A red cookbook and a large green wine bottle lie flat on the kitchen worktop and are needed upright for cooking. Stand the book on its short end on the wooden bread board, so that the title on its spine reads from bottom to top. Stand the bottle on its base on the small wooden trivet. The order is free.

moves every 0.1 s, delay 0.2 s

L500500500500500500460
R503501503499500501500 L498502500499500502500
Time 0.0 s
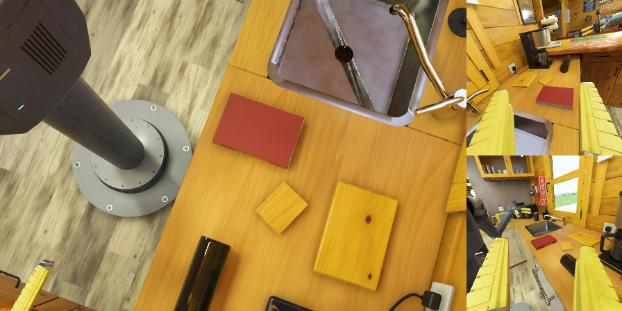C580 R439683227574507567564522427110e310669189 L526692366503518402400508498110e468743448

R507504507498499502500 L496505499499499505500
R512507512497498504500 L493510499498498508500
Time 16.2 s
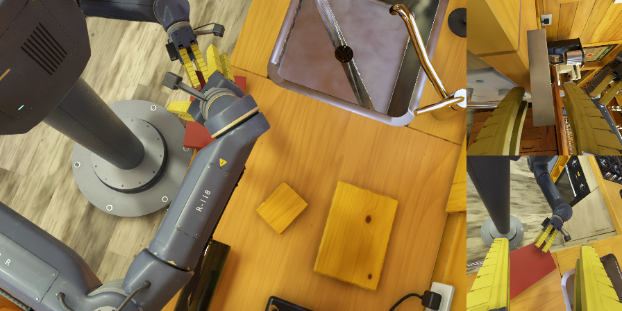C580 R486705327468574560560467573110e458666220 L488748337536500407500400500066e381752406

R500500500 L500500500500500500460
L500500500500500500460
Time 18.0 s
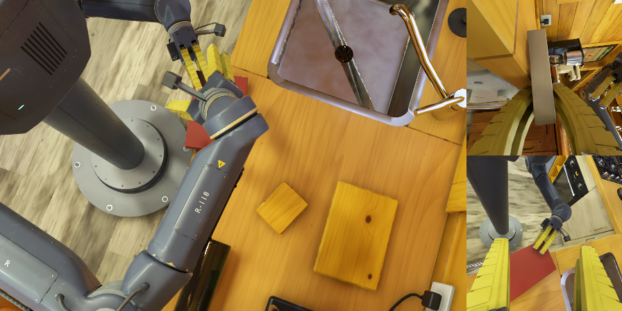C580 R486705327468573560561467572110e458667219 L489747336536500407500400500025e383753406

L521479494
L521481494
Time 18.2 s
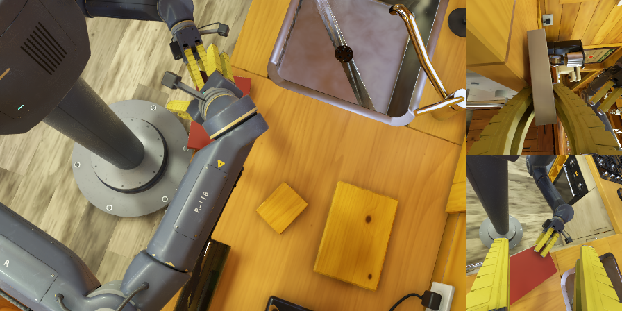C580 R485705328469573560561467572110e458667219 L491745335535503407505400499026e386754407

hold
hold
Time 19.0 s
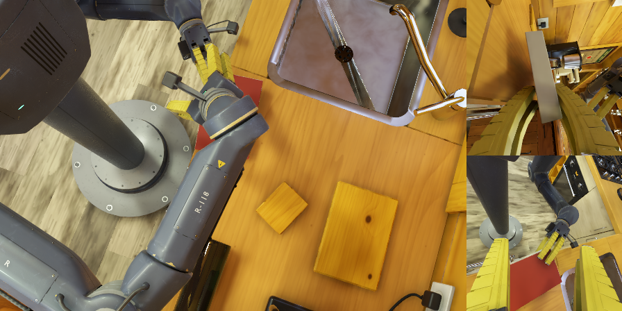C580 R486705328468573560561467572110e458667219 L497739333536501407499400499026e393758406

L524485490507508492500
L529483489509510491500e575512521
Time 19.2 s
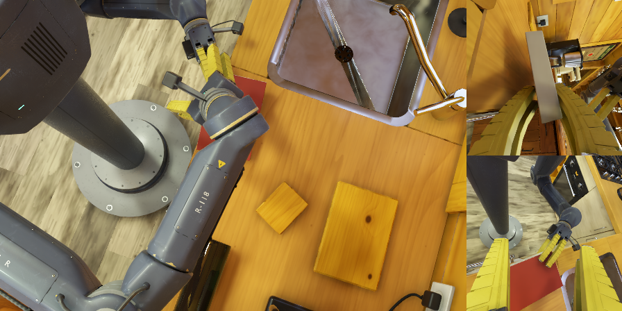C580 R486705327469573560561467572110e458667219 L499738332533503405497400496026e400760409

L532483489510511490500e584507521
L532482488510512490500e585500519
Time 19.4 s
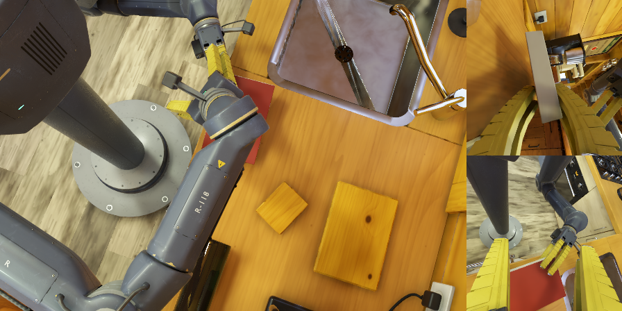C580 R486705327469573560561467572110e458667219 L504735330527506404491401491026e412763413

L532482488510511490500e584493516
L533482488510511490500e582486513
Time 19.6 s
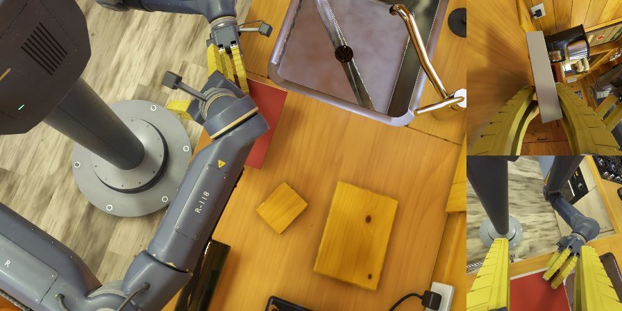C580 R486705327469573560561467572110e458667219 L511732327519513403483403484026e431765417

L532482488509511489500
L532482488509511489500
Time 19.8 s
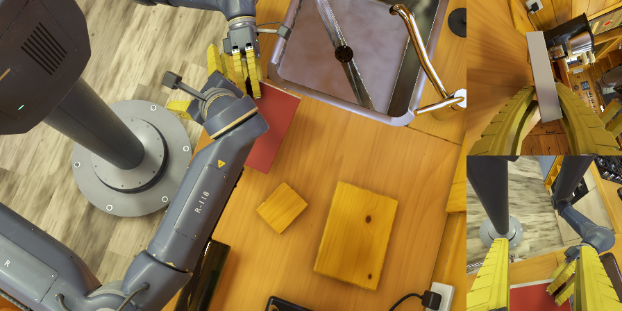C580 R486705327469573560561467572110e458667219 L518728324511520403474406478026e450763420

L532482489510511490500
L532482489510511490500
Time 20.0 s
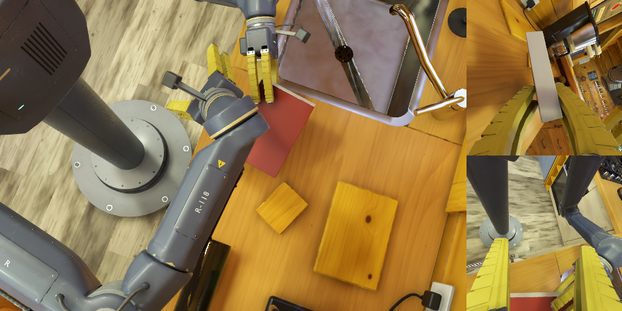C580 R486705327468573560561467572110e458667219 L525724321505527404464410474026e468759422

L532482489510511490500
L532482489510511490500e559461493
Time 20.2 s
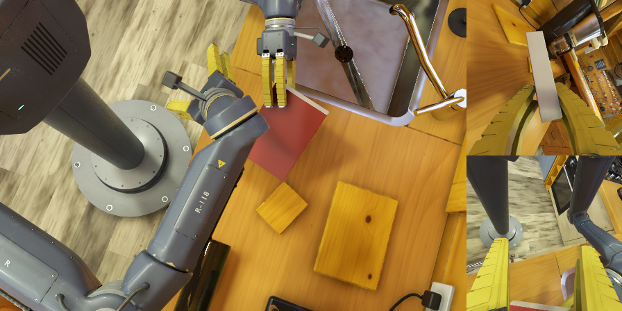C580 R486705327468573560561467572110e458666219 L532721318498534406455416470026e484752423

L532482486510510490500
L531483482509509489500
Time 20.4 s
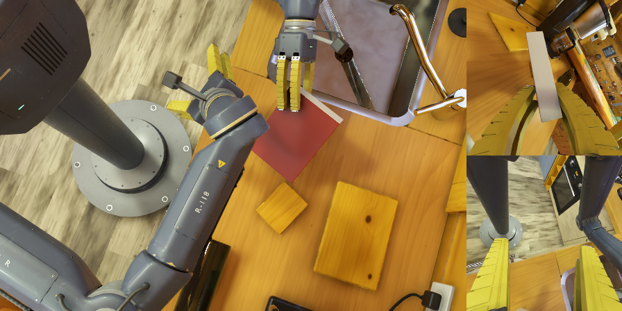C580 R486705327468573560561467572110e458666219 L539717316493542410446422468026e499743423

L528485477509508488500
L526488470510507487500
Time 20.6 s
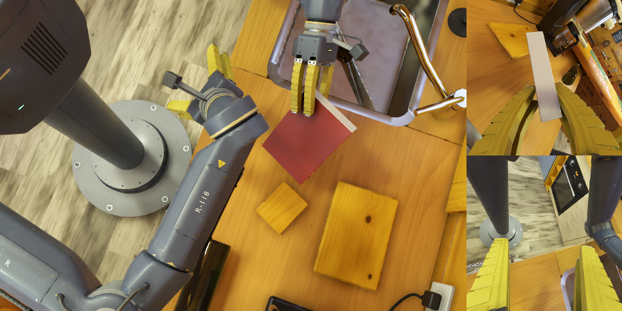C580 R486705328468573560561467572110e458667219 L546713312489550414438429467026e511734420

L523490461510506486500e537470462
L521492456509505486500e532474455
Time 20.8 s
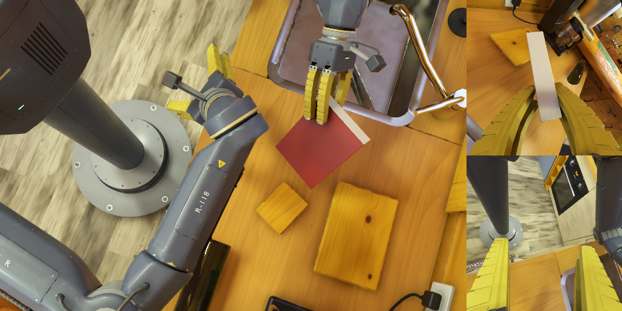C580 R486705328468573560561467572110e458667219 L552710307488557419429438466026e521725416

L520493453509504485500e528474453
L520493452509503485500e525472452
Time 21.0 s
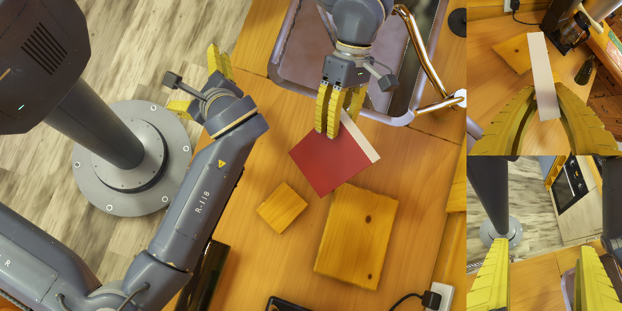C580 R486705327468573560561467572110e458667219 L557708299491565425422448465026e530718408

L519492452509504485500e522471450
L519492452509504485500e518471449
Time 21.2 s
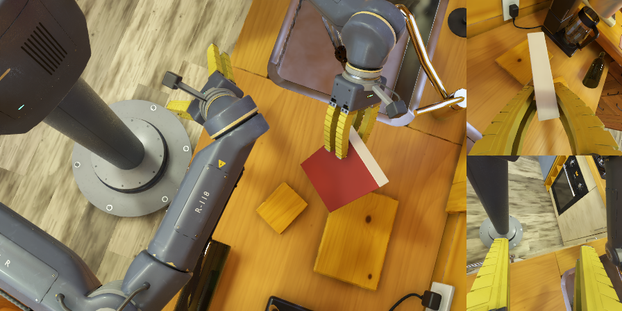C580 R486705328468573560561467572110e458667219 L562707286497573431414463465025e538708392

L518494454509504485500e513472451
L517496457508504486500
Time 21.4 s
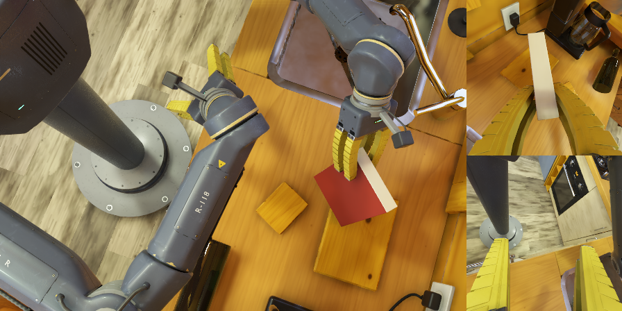C580 R486705327468573560561467572110e458667219 L566706276503578437410475465025e542702381

L513499464506503488500
L509502473504502491500e504482476
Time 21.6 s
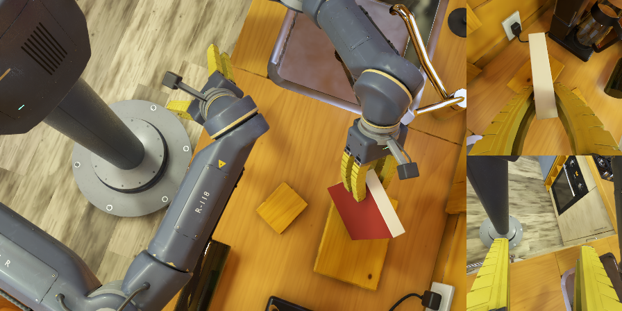C580 R486705327468573560561467572110e458667219 L569705269508581441407485466025e543698376

L505504484502501495500e503488488
L502505493500501498500
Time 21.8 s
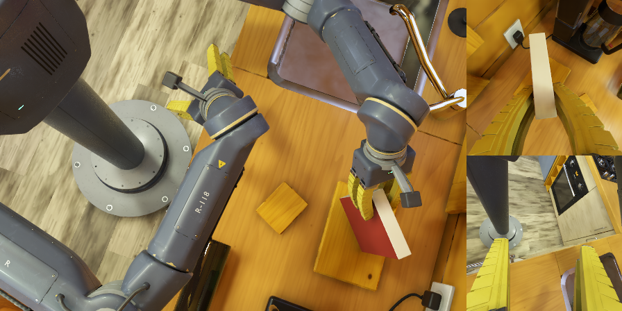C580 R486705327468573560561467572110e458667219 L572705261514583446405495468025e544694368

L499504497
hold
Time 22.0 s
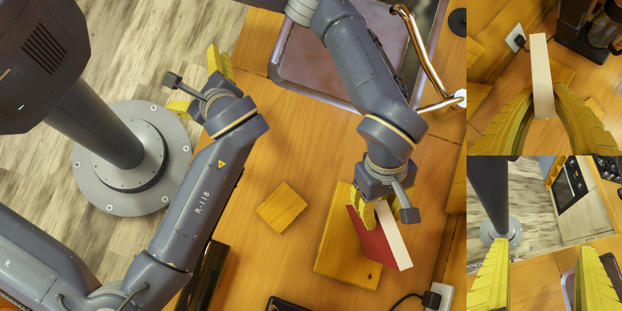C580 R486705327468573560561467572110e458667219 L574706257517584448405500469025e545690365

hold
hold
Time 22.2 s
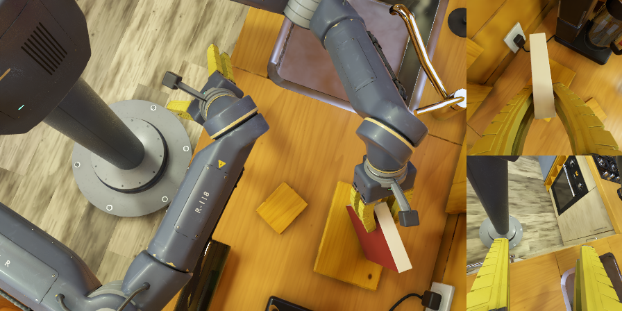C580 R486705327468573560561467572110e458667219 L574707257517584448405500469025e544691365

hold
L499500500498500499500
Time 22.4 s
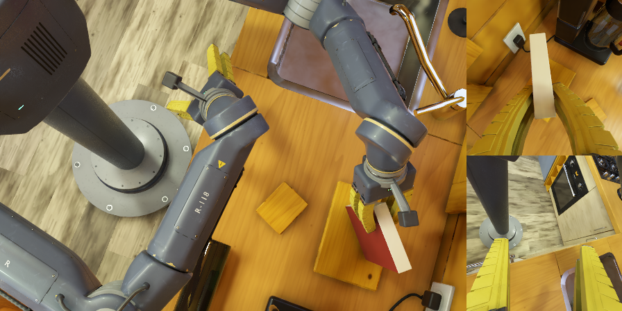C580 R486705327468573560561467572110e458667219 L574707256517583447405500469025e544691365

L499503500496500498500
L500505500495500498500
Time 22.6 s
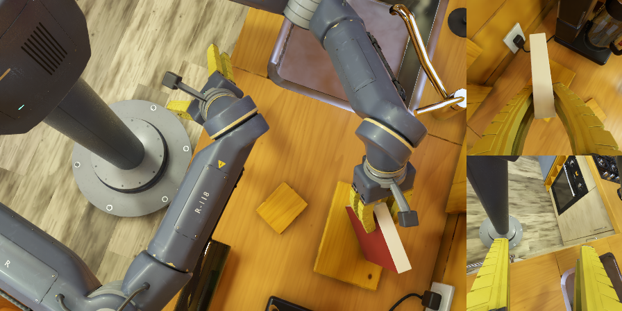C580 R486705327468573560561467572110e458667219 L574707256517583447405500469025e544691365

L500504500
L500504500498500500500
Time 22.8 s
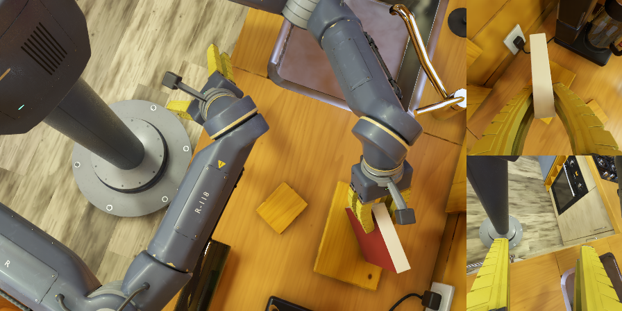C580 R486705327469573560561467572110e458667219 L574708256518581445405500469025e544693366

L500504500
L500505501
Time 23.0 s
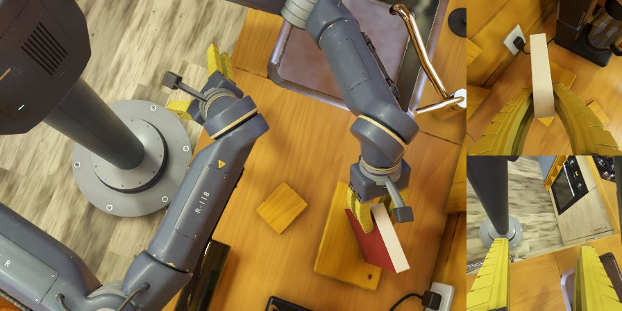C580 R486705327468573560561467572110e458667219 L574709256518580443405500469025e543695367

L500499500
hold
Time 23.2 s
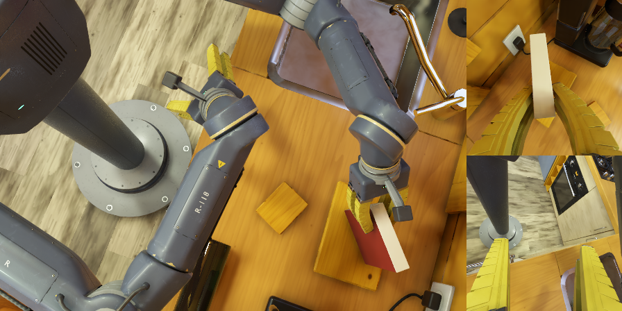C580 R486705328468573560561467572110e458667219 L574710256518580442405500469025e543696367

L500498500
hold
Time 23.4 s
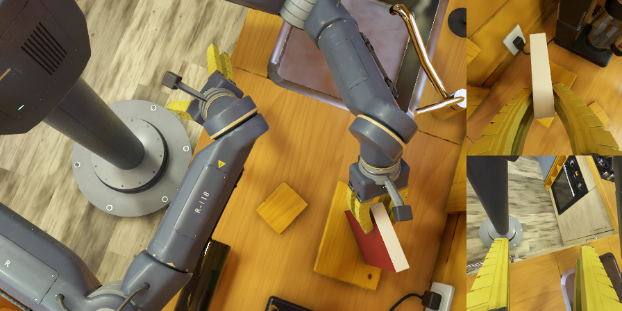C580 R486705327468573560561467572110e458667219 L574710256518580443405500470025e543696367

hold
hold
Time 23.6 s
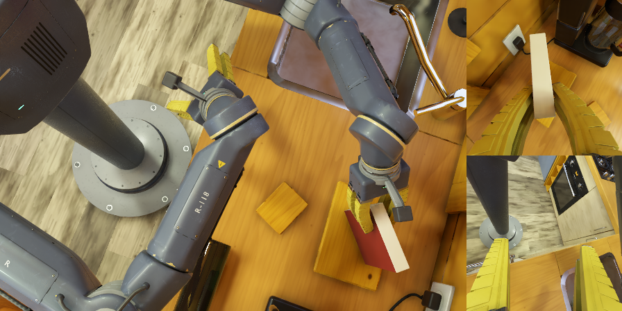C580 R486705327468573560561467572110e458667219 L574710256518580443405500469025e543696367

L500500500500500500540
L500500500500500500540
L499500500500500499540
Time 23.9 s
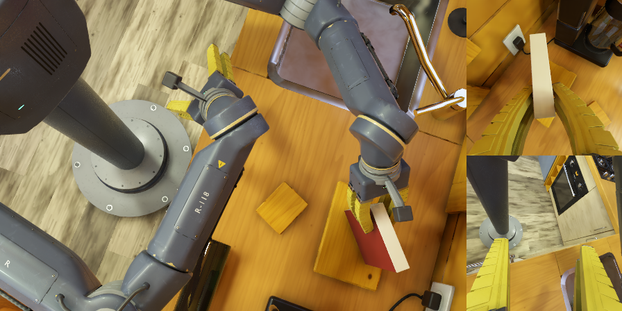C580 R486705327468573560561467572110e458667219 L574710256518580443405500469025e543696367

L499500500500500499540
L500500500500500500540
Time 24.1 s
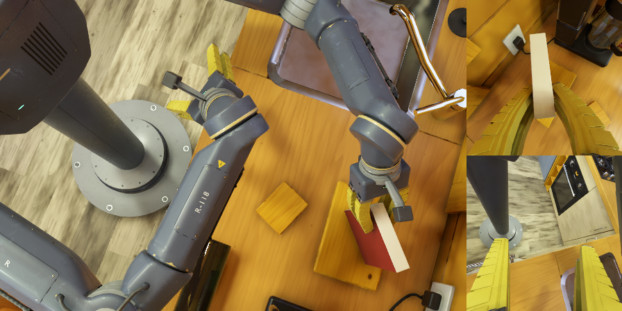C580 R486705327468573560561467572110e458667219 L574710256518580443405500469026e543696367

L500500500500500500532
L500500500
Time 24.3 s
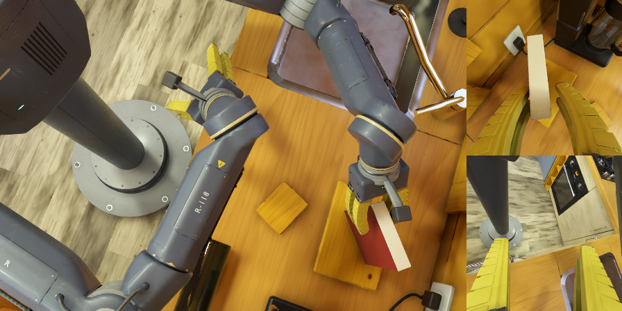C580 R486705327469573560561467572110e458667219 L574710256519580443405500469049e543696367

hold
hold
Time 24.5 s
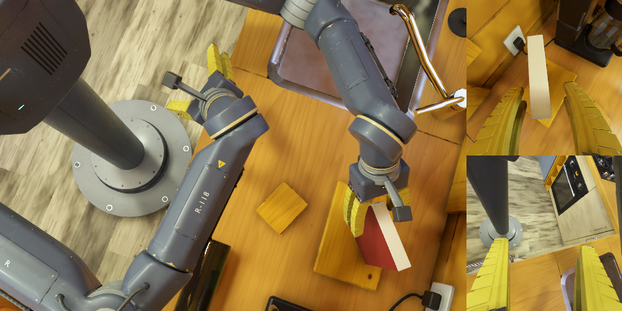C580 R486705327468573560561467572110e458667219 L574710256519580443405500470075e543696367

L499496503
L497490507
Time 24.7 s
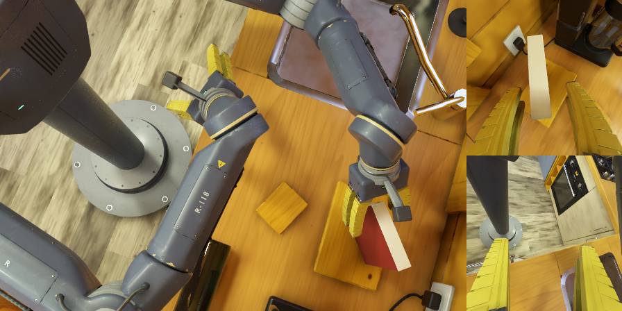C580 R486705327468573560561467572110e458667219 L574710256519580443405501469076e543696367

L495479514
L493468521
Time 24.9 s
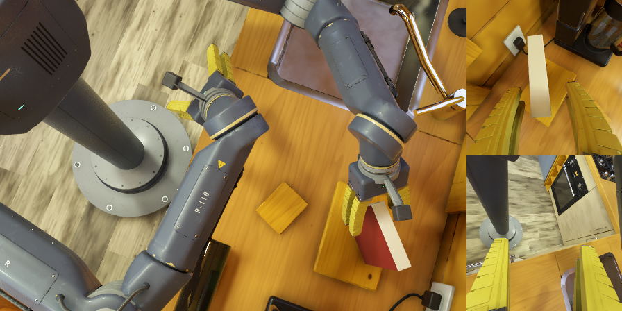C580 R486705327468573560561467572110e458667219 L573709257519580443405500469076e543696367

L491461525
L490458527
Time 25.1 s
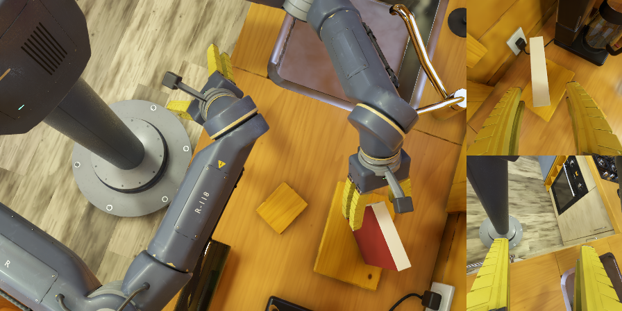C580 R486705327468573560561467572110e458667219 L572703260519580443405501469076e544694370

L491458527
L491460526e504478516
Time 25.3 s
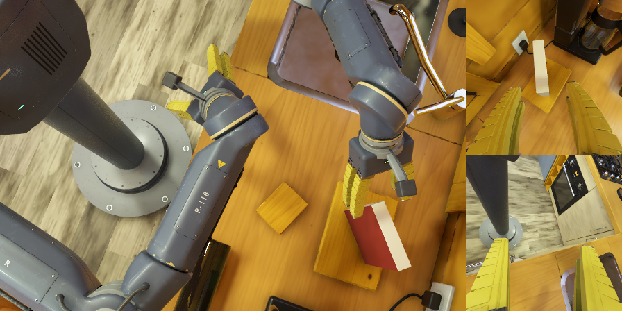C580 R486705327469573560561467572110e458667219 L570695266519580443405501469076e546689374

L492469520
L495480513
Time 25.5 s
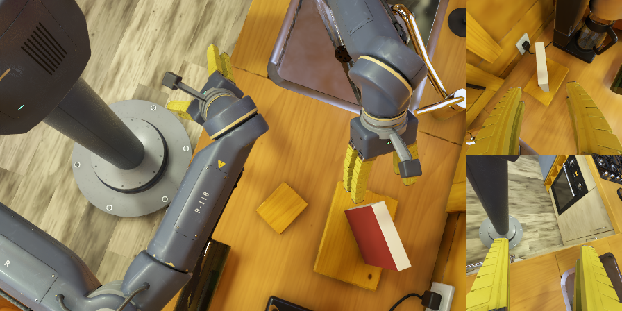C580 R486705327469573560561467572110e458667219 L568683274519579442405501469076e548681381

L498489507
hold
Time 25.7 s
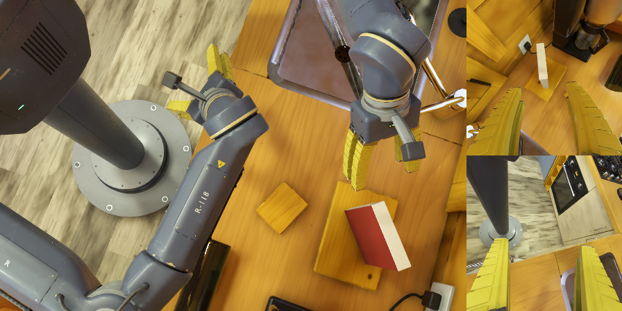C580 R486705327469573560561467572110e458667219 L567679276519579442405501469076e548680382

hold
hold
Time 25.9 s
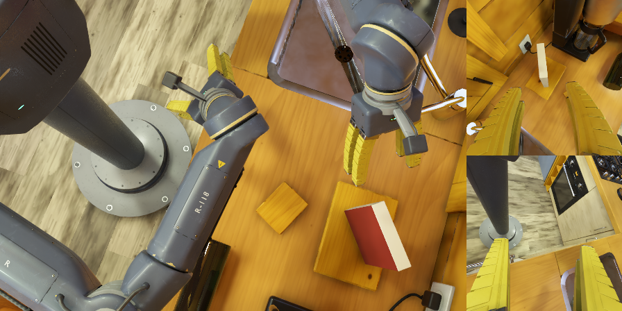C580 R486705327468573560561467572110e458667219 L567678278519580443405501469076e548678383

R500501493500502500495 L500500500
R500503484499505501500
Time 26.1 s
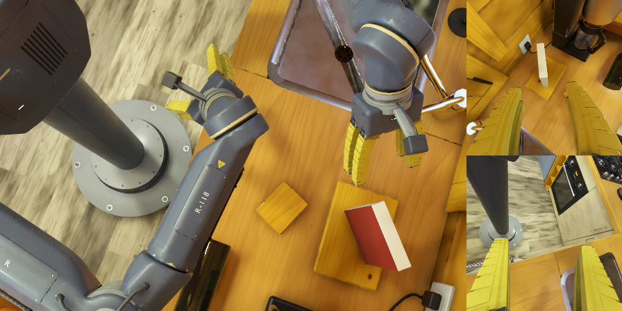C580 R486705327468573560561467572110e458667219 L567678277519580443405500469076e548678383

R500506471498509502500
R500508460498513503500
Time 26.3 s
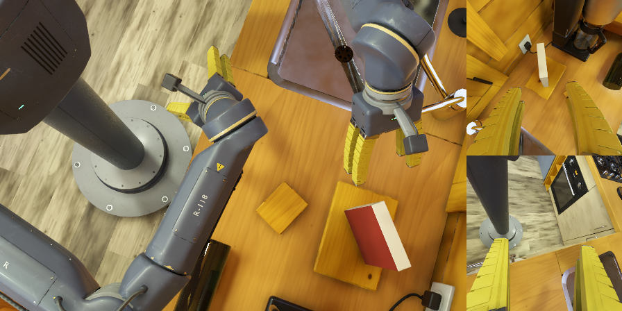C580 R486706325470573561562467571110e457667218 L567678278519580443405500469076e548678383

R500510448497517504500
R500512440496519505500
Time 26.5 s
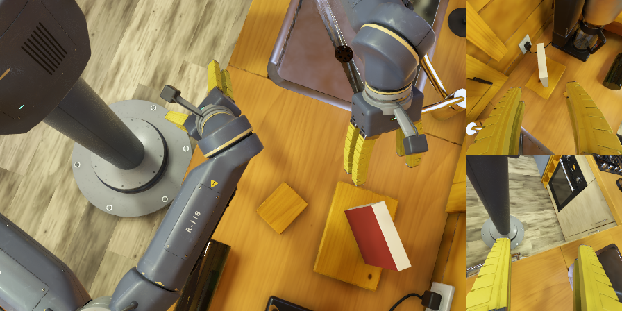C580 R485707318473574562568469566105e453667213 L567678278519580443405500469076e548678383

R500512438496520504500
R499512437497520504500
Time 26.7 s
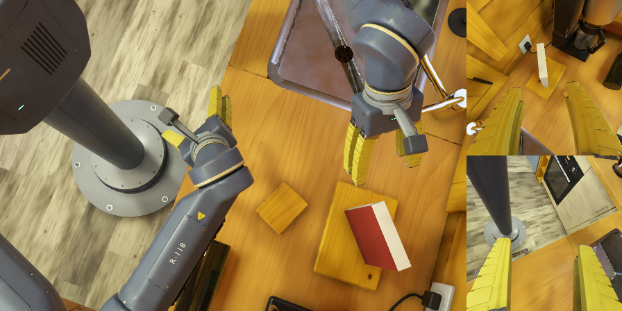C580 R485710303481575564580474554105e440669200 L567678277519580443405500470076e548678383

R499513437496520505500
R500513437496520505500
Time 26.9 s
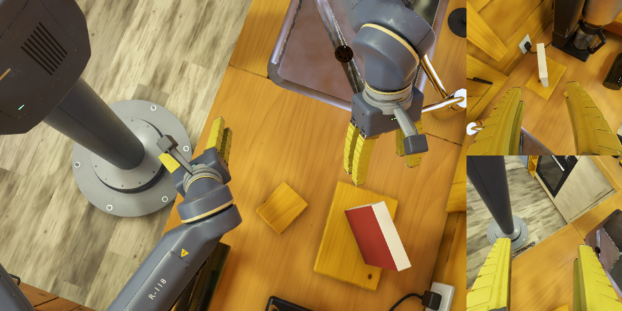C580 R485712293487575564586477544105e434669195 L567678278519580443405500469076e548678383

R501512437496520505500
R501511437496521505500
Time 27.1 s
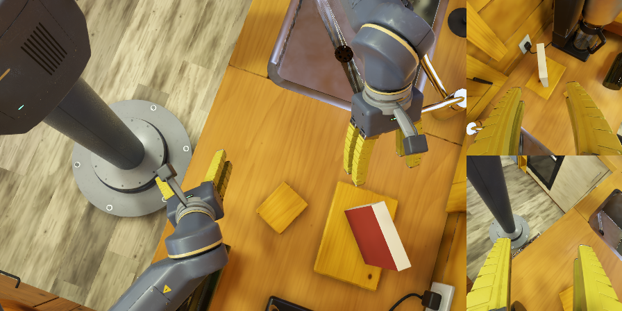C580 R484716275496577564594482528105e418669185 L567678277519580443405500470076e548678383

R501511437496521505500
R501511437496521505500
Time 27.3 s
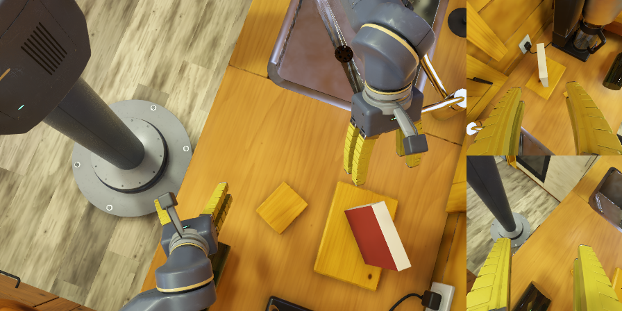C580 R484717265501578563598485517105e413669182 L567678277519580443405500469076e548678383

R501511437496521505500e465493488
R501511437496521505500
